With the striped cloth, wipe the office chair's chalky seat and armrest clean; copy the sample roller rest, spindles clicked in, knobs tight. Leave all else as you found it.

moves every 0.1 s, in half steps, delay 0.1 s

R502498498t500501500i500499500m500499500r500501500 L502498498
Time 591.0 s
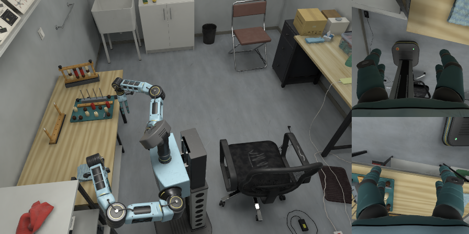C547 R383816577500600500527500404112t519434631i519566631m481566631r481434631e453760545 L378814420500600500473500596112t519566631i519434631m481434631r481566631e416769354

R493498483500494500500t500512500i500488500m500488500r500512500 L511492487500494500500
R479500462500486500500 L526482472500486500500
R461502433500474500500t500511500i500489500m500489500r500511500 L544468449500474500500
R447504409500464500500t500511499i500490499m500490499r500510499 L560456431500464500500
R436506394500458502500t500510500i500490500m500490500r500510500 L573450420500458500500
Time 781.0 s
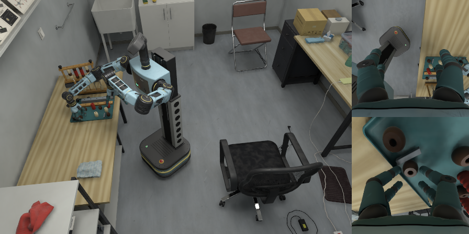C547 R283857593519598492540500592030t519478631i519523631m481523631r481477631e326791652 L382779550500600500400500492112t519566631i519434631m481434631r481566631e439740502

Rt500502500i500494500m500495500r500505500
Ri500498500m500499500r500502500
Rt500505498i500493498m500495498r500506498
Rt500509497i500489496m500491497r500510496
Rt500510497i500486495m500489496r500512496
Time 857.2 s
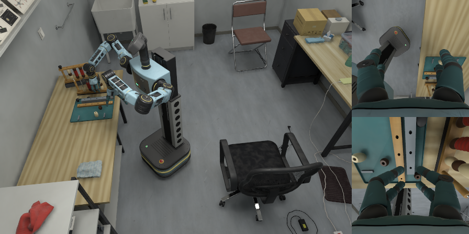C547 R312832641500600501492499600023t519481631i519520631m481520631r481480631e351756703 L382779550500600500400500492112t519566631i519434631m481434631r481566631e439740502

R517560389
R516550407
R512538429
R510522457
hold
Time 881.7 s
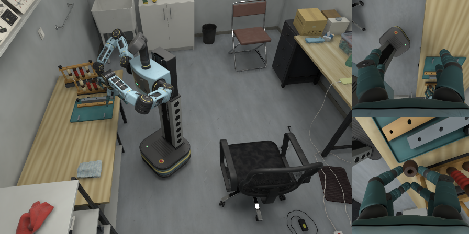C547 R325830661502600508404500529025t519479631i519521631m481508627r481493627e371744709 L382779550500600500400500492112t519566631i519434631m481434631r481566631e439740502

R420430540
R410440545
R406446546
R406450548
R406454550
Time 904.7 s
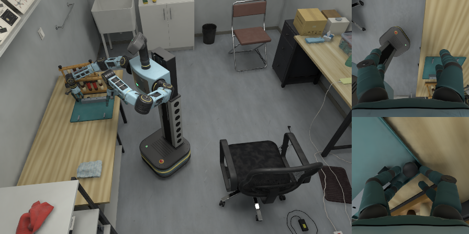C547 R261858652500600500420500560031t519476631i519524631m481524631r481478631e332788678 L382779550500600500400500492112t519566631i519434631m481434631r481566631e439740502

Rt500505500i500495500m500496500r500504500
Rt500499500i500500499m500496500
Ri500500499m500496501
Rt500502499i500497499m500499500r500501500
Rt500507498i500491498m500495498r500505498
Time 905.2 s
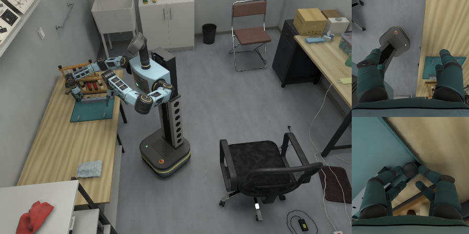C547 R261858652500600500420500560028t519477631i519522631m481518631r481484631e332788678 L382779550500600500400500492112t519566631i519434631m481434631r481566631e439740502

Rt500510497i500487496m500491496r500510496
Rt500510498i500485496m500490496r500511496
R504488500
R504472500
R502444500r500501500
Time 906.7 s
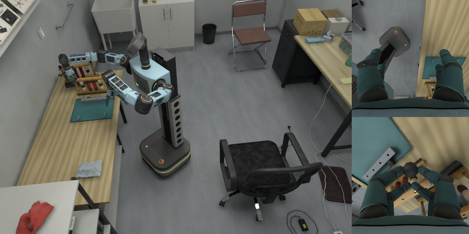C547 R260813665499600499417500556025t519480631i519521631m481509627r481494627e333773685 L382779550500600500400500492112t519566631i519434631m481434631r481566631e439740502

R493452610502486500500
R496472594502488500500
R499502564502492500500
R501520534
hold
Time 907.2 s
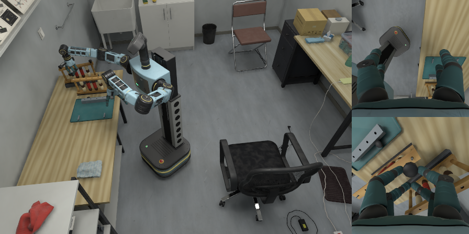C547 R258810683500600499413500549025t519480631i519521631m481509627r481494627e333771686 L382779550500600500400500492112t519566631i519434631m481434631r481566631e439740501

hold
R504500500
hold
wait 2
R499504492
R497510486
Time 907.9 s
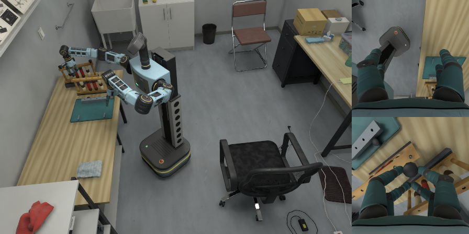C547 R258811683500600500413500549025t519480631i519521631m481509627r481494627e333771686 L382779550500600500400500492112t519566631i519434631m481434631r481566631e439740501

R495514484
R495516486
R499514490
R500510494
R504504498
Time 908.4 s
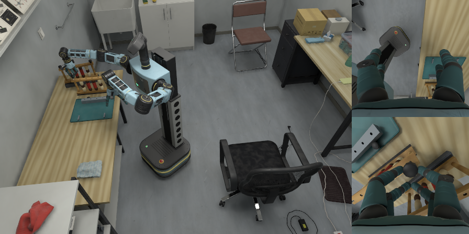C547 R256814681500600500413500549025t519480631i519521631m481509627r481494627e332772684 L382779550500600500400500492112t519566631i519434631m481434631r481566631e439740501

hold
hold
hold
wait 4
R506500500
R506504500
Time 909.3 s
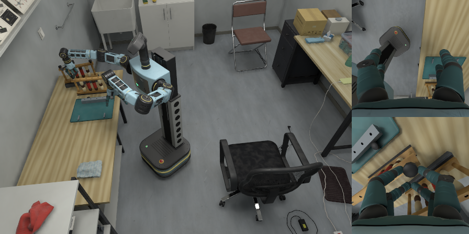C547 R256815680500600500413500549025t519480631i519521631m481509627r481494627e332772684 L382779550500600500400500492112t519566631i519434631m481434631r481566631e439740501

R504506500
R504506500
R504506498
R504506498
R504508500
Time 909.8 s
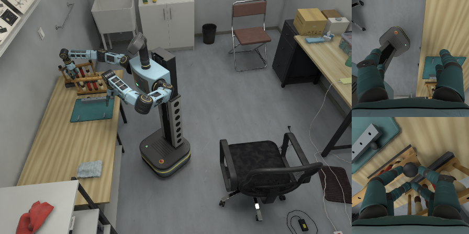C547 R257817680500600500413500549025t519480631i519521631m481509627r481494627e333773685 L382779550500600500400500492112t519566631i519434631m481434631r481566631e439740501

R504508500
R504506500
hold
R504498500
hold
hold
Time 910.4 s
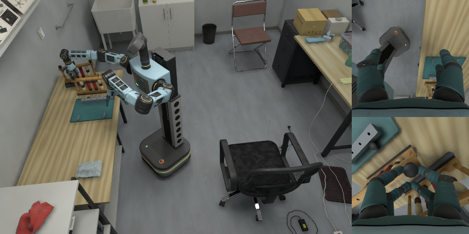C547 R257818681500600500413500549025t519480631i519521631m481509627r481494627e333773685 L382779550500600500400500492112t519566631i519434631m481434631r481566631e439740502

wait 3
R504498498t500505499i500490497
Rt500501500i500498500m500499500
Rt500498500i500502500m500502500r500498500
Rt500496500i500503500m500504501r500496501
Rt500495500i500504500m500506501r500494501
Rt500497500
Rt500499500i500501500m500506501r500491501
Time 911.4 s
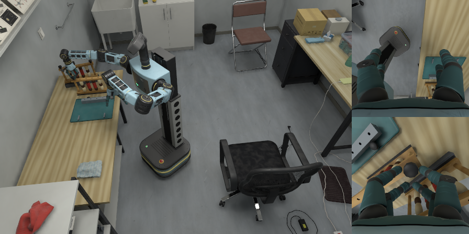C547 R257818680500600500413500549034t519475631i519526631m481513628r481489628e333773685 L382779550500600500400500492112t519566631i519434631m481434631r481566631e439740501

Ri500499500m500508502r500490502
R502498498m500508502r500490502
R501500492m500507502r500493502
R495500486500494500500r500495502
R492502479500480500500m500503501r500497501
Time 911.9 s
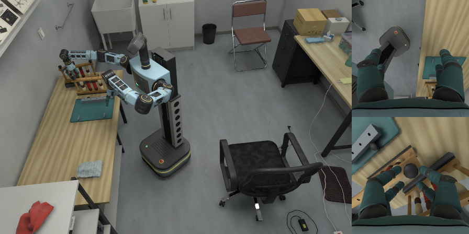C547 R256818679500600500412500548033t519475631i519525631m481523630r481478631e332773684 L382779550500600500400500492112t519566631i519434631m481434631r481566631e439740501

R492502479500468500500
R495502484500458500500
R499498492500460502500
R502498498500474502500
hold
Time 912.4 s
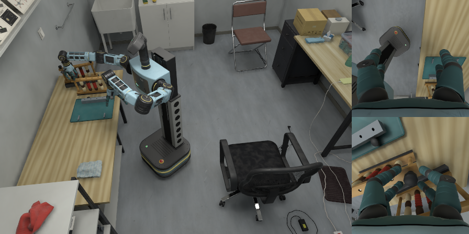C547 R254818676500600500403500525033t519475631i519525631m481524631r481476631e331774681 L382779550500600500400500492112t519566631i519434631m481434631r481566631e439740501

R504498500500496500500
hold
hold
hold
Rt500506500i500494500m500495500r500505500
hold
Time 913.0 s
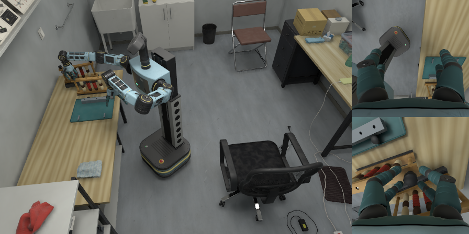C547 R254818676500600500403500523033t519475631i519525631m481524631r481476631e330774681 L382779550500600500400500492112t519566631i519434631m481434631r481566631e439740501

Rt500506500i500494500r500505500
Rt500506500i500494500m500495500r500505500
Rt500506500i500494500m500495500r500505500
Rt500506500i500494500r500505500
Rt500506500i500494500m500495500r500505500
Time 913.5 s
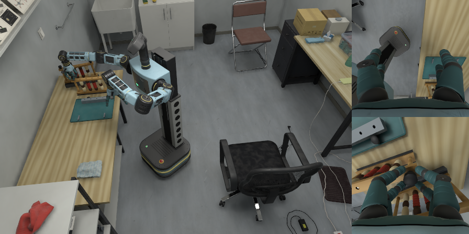C547 R254818677500600500403500523014t519485631i519515631m481517631r481484631e330774681 L382779550500600500400500492112t519566631i519434631m481434631r481566631e439740501

Rt500506500i500494500m500496500r500505500
Rt500506500i500494500m500496500r500505500
Rt500506500i500494500m500495500r500501500
Rt500502499i500497499m500499500r500502499
Rt500505497i500492496m500493497r500508497
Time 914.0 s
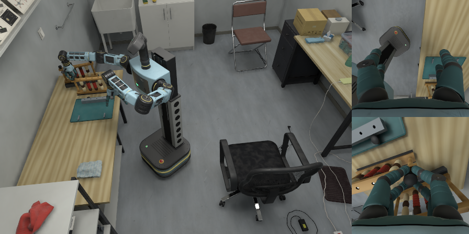C547 R254818676500600500403500523001t519493632i519509632m481513632r481487632e330774681 L382779550500600500400500492112t519566631i519434631m481434631r481566631e439740501

Rt499509495i500486493m500487494r500515494
Rt499511494i500483491m500484492r500518492
R506498500500502500500
R504496500500508500500t499509496i500485493m500486494r500515493
R504496500500518500500t499506498i500489495m500491496r500511495
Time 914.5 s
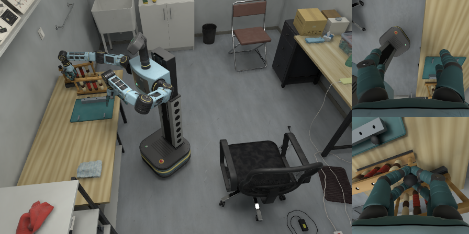C547 R254819677500600500403500524000t519495630i519507631m481510630r481491631e330774681 L382779550500600500400500492112t519566631i519434631m481434631r481566631e439740501

R504496500500536500500
R506496500500560502500
R506496500500590502500
R506496500500616500500
R504496500500630500500t499508496i500487493m500488495r500513494
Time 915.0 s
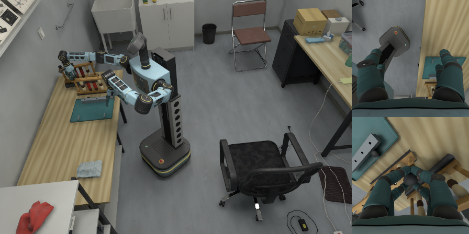C547 R254819677500600500428500569000t519494631i519507631m481510630r481491631e331774681 L382779550500600500400500492112t519566631i519434631m481434631r481566631e439740501

R504496500500636500500t499509495i500485492m500487494r500514493
R506496500500636500500i500484492m500486494r500515493
R506496498500636500500
R506496498500636500500
R506496498500636502500
